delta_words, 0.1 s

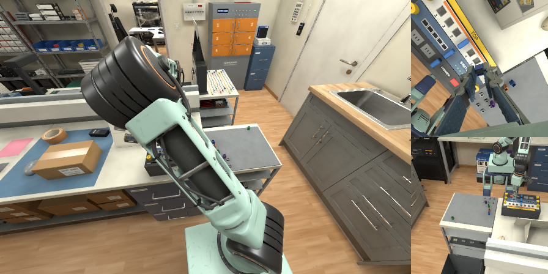R -124 473 517, 1 100 1, 18 -1 98, 16. Base. Camera 677, 0 72 69, 100 0 0

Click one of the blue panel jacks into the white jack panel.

R left 60 down 7 near 12 ccw 9 close 16 B500500500
